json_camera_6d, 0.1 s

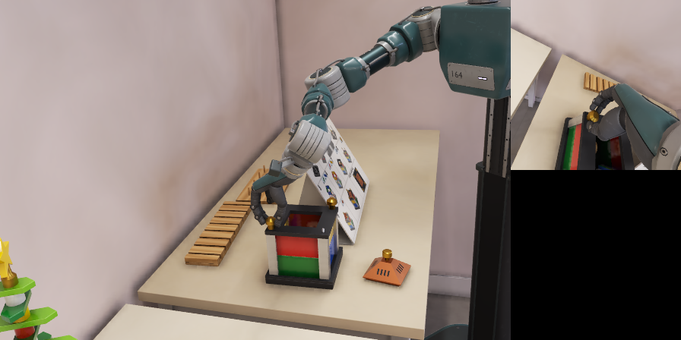R 35 113 1225, 9 93 35, -80 -15 58, 21, tips 15 29 124, 24 65 125, 6 65 125, -10 42 56, -22 42 51. Base. Camera 714, -9 -93 -36
{"arm": {"position": [0.035, 0.113, 1.225], "rotation": [-0.592, 0.334, -0.733, -0.801, -0.147, 0.580], "gripper": 0.021, "thumb": [0.015, 0.029, 0.124], "index": [0.024, 0.065, 0.125], "middle": [0.006, 0.065, 0.125], "ring": [-0.010, 0.042, 0.056], "little": [-0.022, 0.042, 0.051]}, "base": [0.000, 0.000, 0.000]}

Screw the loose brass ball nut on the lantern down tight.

{"arm": {"position": [0.035, 0.111, 1.227], "rotation": [-0.146, 0.364, -0.920, -0.985, 0.033, 0.170], "gripper": 0.025, "thumb": [0.015, 0.027, 0.124], "index": [0.024, 0.068, 0.125], "middle": [0.006, 0.068, 0.125], "ring": [-0.010, 0.041, 0.056], "little": [-0.021, 0.042, 0.051]}, "base": [0.000, 0.000, 0.000]}
